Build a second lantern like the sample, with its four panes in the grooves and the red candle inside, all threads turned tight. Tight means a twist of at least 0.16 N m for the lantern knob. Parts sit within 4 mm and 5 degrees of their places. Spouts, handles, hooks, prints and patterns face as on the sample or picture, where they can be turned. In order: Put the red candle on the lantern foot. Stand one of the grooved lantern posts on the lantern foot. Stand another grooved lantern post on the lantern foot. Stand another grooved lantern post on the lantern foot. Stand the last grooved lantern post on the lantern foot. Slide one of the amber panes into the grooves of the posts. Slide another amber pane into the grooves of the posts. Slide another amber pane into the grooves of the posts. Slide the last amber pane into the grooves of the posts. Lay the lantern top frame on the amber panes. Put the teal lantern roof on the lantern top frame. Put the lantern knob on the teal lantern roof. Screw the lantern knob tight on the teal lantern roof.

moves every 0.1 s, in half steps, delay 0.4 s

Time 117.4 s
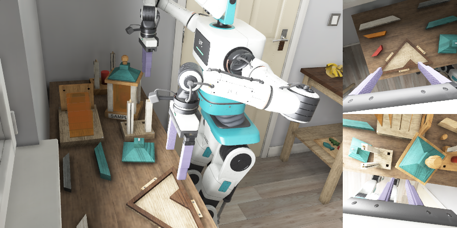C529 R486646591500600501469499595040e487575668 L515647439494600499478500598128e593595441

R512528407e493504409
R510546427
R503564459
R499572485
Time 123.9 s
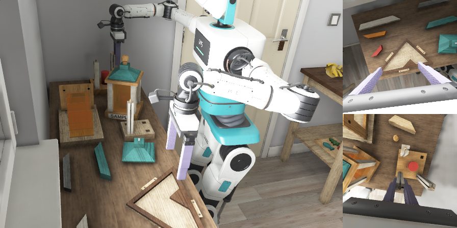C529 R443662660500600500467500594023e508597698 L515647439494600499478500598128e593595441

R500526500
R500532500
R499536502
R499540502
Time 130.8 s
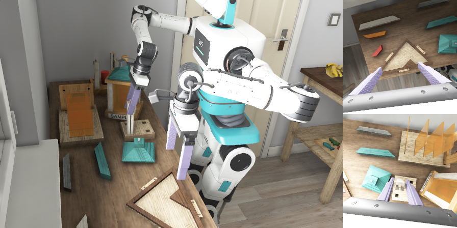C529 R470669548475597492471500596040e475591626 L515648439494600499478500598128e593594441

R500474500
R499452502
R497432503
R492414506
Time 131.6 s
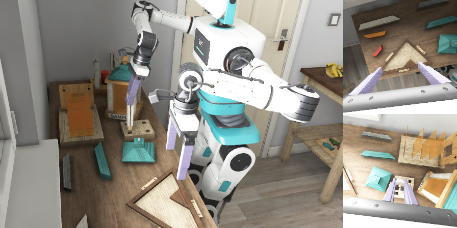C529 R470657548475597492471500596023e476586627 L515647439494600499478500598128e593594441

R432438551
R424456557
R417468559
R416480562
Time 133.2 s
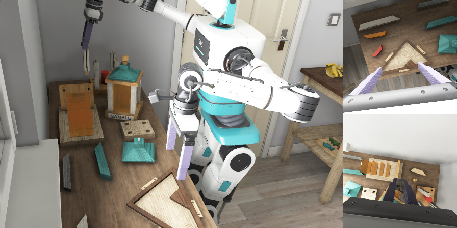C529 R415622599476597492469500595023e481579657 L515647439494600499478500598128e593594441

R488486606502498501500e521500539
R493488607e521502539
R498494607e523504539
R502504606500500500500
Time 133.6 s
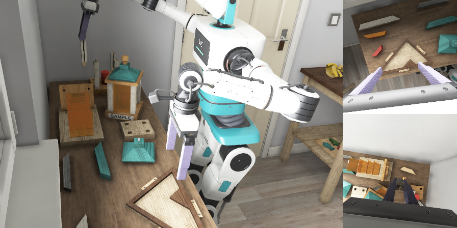C529 R407619624476597491469501595023e484580665 L515648439494600499478500598128e593595441

R503516604
R503538596
R502558587
R501576572
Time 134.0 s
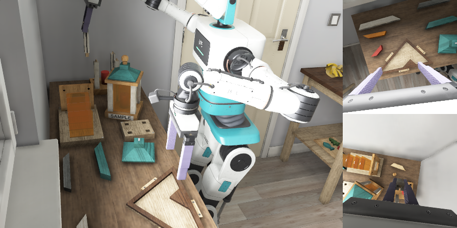C529 R406617648476597492468500595023e488580673 L515647439494600499478500598128e593595441

R500588555
R501598536500498500500
R501602523
R500596513
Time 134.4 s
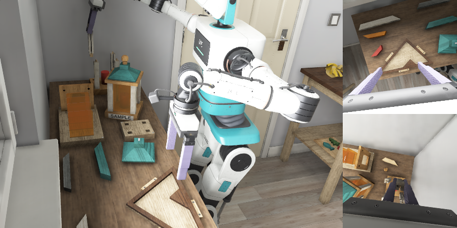C529 R407625666476597491467500595023e493585682 L515647439494600499478500598128e593595441

R501584504
R500560500
R502538501
R500518500
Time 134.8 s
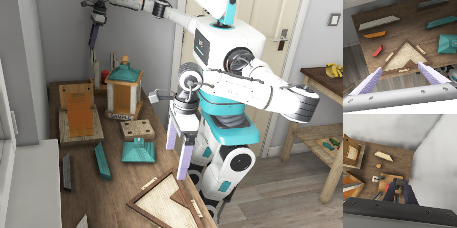C529 R407649676476597491467500594023e497594689 L515647439494600499478500598128e593595441

R500506500
hold
hold
hold
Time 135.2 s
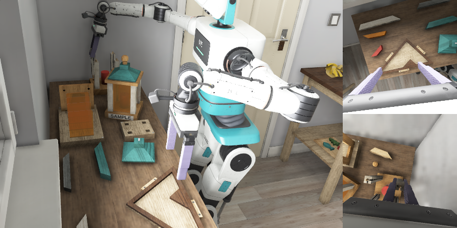C529 R407661676476597491467500594023e498599690 L515647439494600499478500598128e593595441

R501502498
R499508497500502500500
R500510500
R500512500
R500512500
R500514500
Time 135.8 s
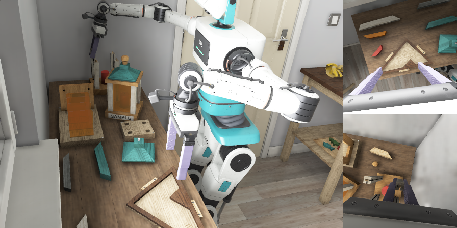C529 R407661676476597491467500594023e498600690 L515647439494600499478500598128e593595441

R500516500
R500524500
R500532500
R500538500
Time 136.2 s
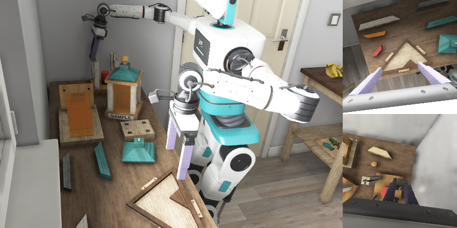C529 R407664676476597492468500595023e498600690 L515647439494600499478500598128e593595441

R500540500e500504500 Le500500500
R499540502
R499534502
R500532500
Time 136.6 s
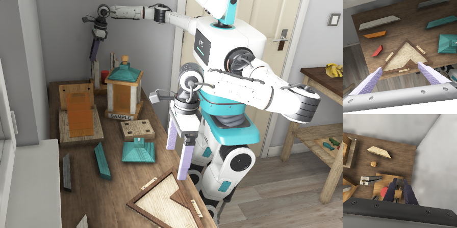C529 R407665676475597492468500595023e498601690 L516648439494600499478500598128e593595441

R500534500
hold
R502528501
R502522501
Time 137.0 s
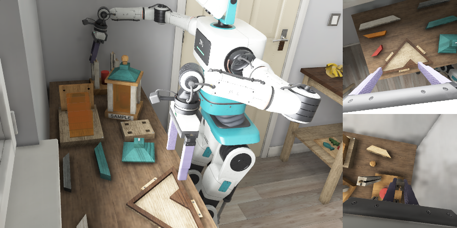C529 R407668676475596491468500595023e498601690 L516648438494600499478500598128e593595441

R502516501
R502510501
hold
hold
hold
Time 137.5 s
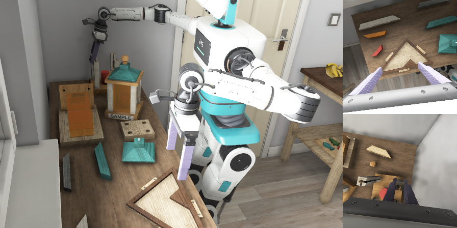C529 R407668676475596491468500595023e498601691 L516648439494600499478500598128e593595441

R500500500500500500500
hold
hold
hold
R500502500500500500511
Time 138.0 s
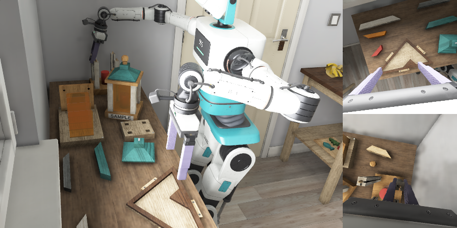C529 R407668676475596491468500595023e498601691 L515647439494600499478500598128e593595441

hold
hold
hold
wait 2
R500494500
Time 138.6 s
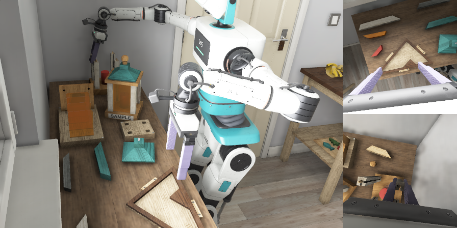C529 R407668676475596491468500595023e498601691 L515647439494600499478500598128e593595441

R500480500
R500460500
R500436500
R500426494
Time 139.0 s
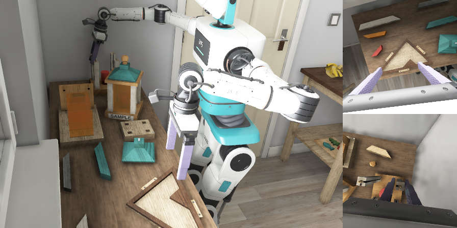C529 R407669676475596491468500595034e498601691 L515647439494600499478500598128e593595441

R501438479
R502460456
R502482425
R502498401
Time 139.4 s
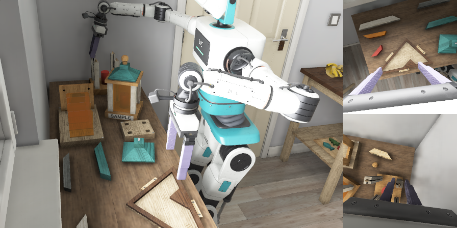C529 R407658676474596491468500595034e498599691 L515647439494600499478500598128e593595441

R503508391
R503512391500502500500
R503514391e472492465
R504514389
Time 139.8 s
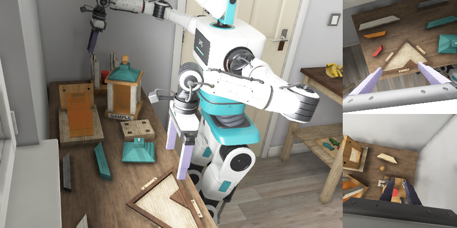C529 R407650663474596491468500595034e497595689 L515647439494600499478500598128e593595441

R504512389
R503512391499500497500
R503512391499502497500
R503512391
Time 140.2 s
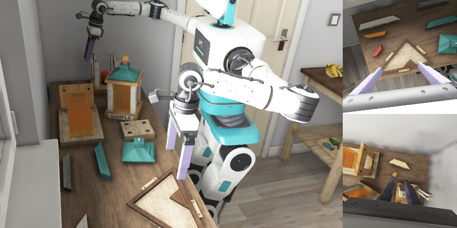C529 R408653639474596492469499595034e491595682 L515647439494600499478500598128e593595441

R503512391
R502512393
R503514391
R502514393500502500500
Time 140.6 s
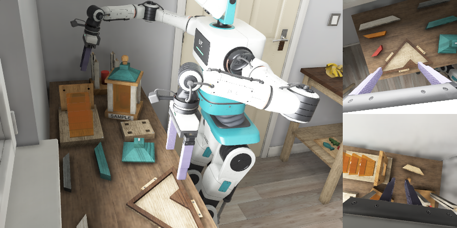C529 R408656615476597492469500595034e483594670 L515647439494600499478500598128e593595441

R500516399
R501522416
R501534446
R501542473
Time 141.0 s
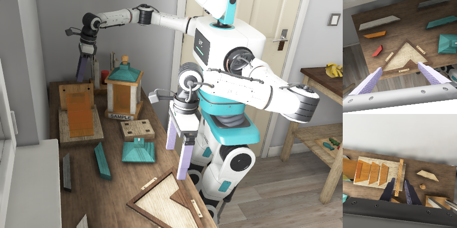C529 R409659591476597492470500595034e477595654 L515647439494600499478500598128e593595441

R499546491
R501542498
R500534500
R500524500
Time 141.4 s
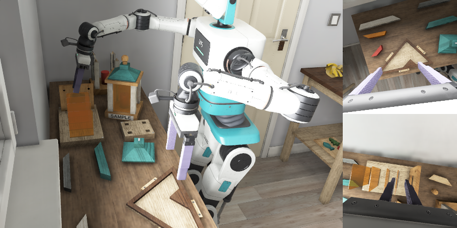C529 R409665576476597493470500596034e474597638 L515648439494600499478500598128e593595441

hold
hold
hold
R499500502500500500466
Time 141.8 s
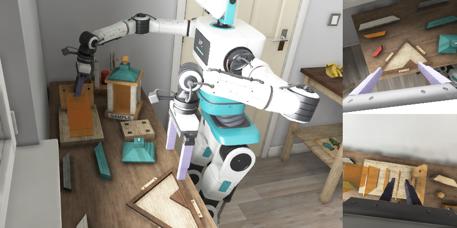C529 R409673575476597492470500596034e474602637 L515647439494600499478500598128e593595441

hold
hold
hold
hold
hold
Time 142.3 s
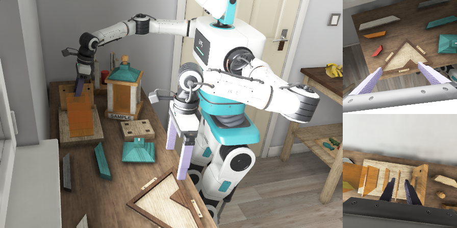C529 R409674575476597492470500596034e474603637 L515647439494600499478500598128e593595441

hold
hold
R501496498
R500484500
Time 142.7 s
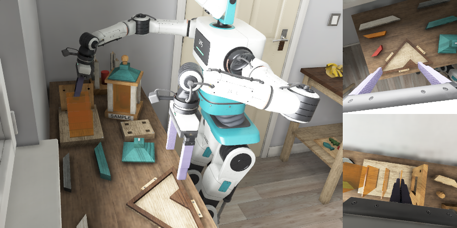C529 R409674575476597492470500596002e474603637 L515647439494600499478500598128e593595441

R500466500
R500446500
R501426503e503456503
R501410509
R501400517
R501398528
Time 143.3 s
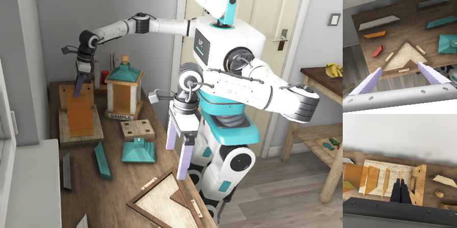C529 R409670575476597492470500596002e474601638 L515647439494600499478500598128e593595441

R504402539500498500500
R507412555
R509424568
R509438581
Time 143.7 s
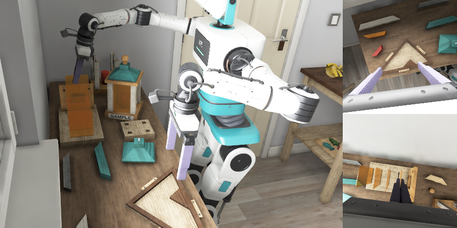C529 R409651577475597492470500596002e475591639 L515647439494600499478500598128e593595441

R507450591
R509464598
R510478602501498498500
R509488604
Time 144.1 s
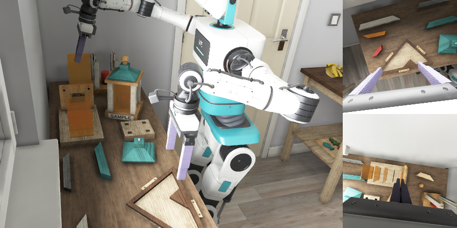C529 R411632589475597492469500595002e478582648 L515648439494600499478500598128e593595441

R509492604
R511494605
R511496605
R511496605
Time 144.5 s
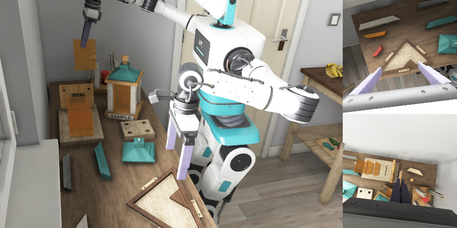C529 R413623610475597492469500595002e483581663 L515647439494600499478500598128e593595441

R509496604
R509494604502498501500
R509494604e535502539
R509494604
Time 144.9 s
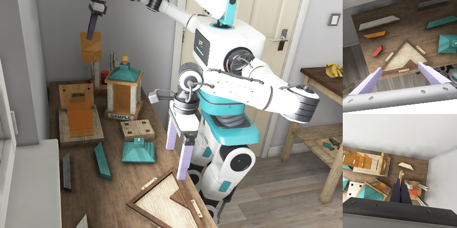C529 R415622633476597492469500595002e490583677 L515647439494600499478500598128e593595441

R510498602
R509502598
R508510583
R505522554
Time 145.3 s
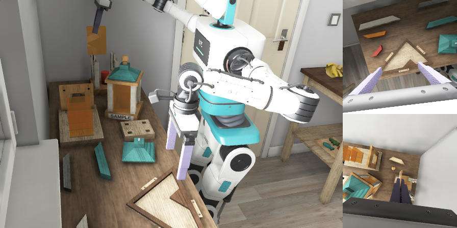C529 R417621656476597492467500595002e498585687 L515647439494600499478500598128e593595441

R504530527
R501530509
R500522500
R500512500
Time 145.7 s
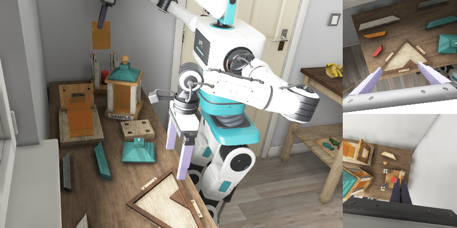C529 R419622677476597492468500595002e503587693 L515647439494600499478500598128e593595441

hold
hold
hold
hold
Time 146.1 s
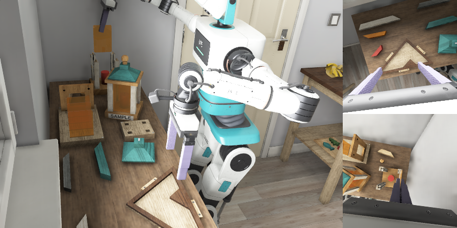C529 R419628680476597492468499595002e505590695 L515647439494600499478500598128e593595441

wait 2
R501502498500498500500
R501504498
R500506500500498500500
R500506500
R500508500
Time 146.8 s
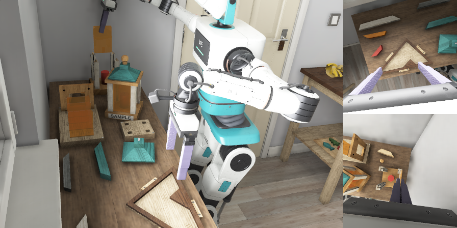C529 R419628680476597492468500595002e505590695 L515647439494600499478500598128e593595441

R500510500
R500510500
R500510500
hold
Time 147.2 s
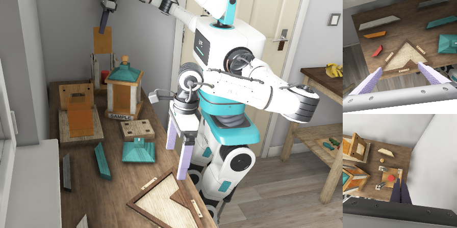C529 R419629680476597492466500594002e506590696 L515647439494600499478500598128e593595441

hold
hold
R500514500
R500530500
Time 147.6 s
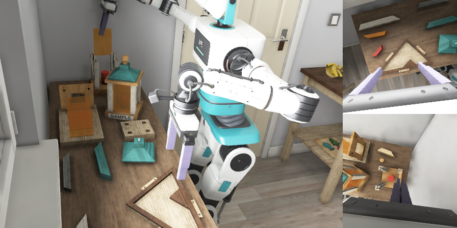C529 R419631680476597492466500594002e506591696 L515647439494600499478500598128e593595441

R500552500
R502568501498500499500
R502574501
R500574500
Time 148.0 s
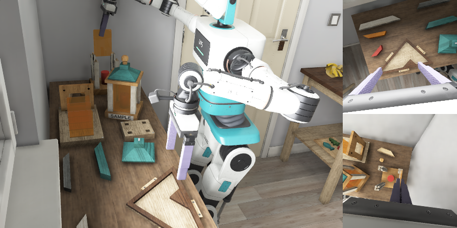C529 R419634680476597492466499594002e506591696 L515648439494600499478500598128e593595441

R499574497
R501572498
R502562501e503510503
R500550500e502504501
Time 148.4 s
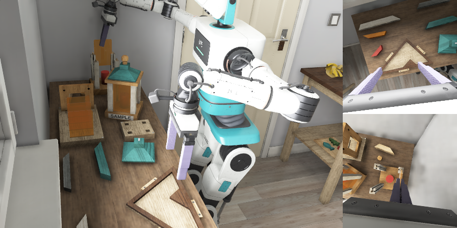C529 R420646680476597491466500594002e508596699 L515647439494600499478500598128e593595441

R498534499
R501522498
R501512498
hold
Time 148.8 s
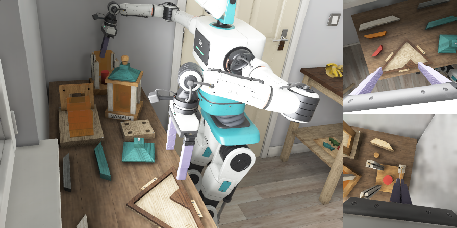C529 R419663680476597491466500594002e509600700 L515647439494600499478500598128e593595441

hold
R500502500500500500528
hold
hold
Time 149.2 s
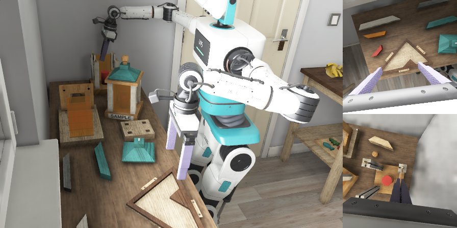C529 R419667680476597492466500594002e509600700 L515647439494600499478500598128e593595441

hold
hold
hold
R500498500
R500484500
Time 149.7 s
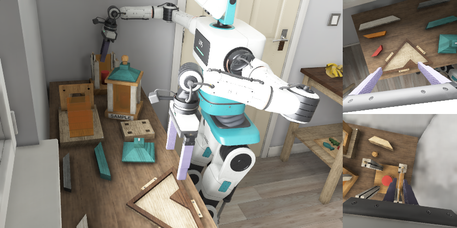C529 R419667680476597492467500594030e509600700 L515648439494600499478500598128e593595441

R500466500
R501438498
R501418492
R499422466
R496438437
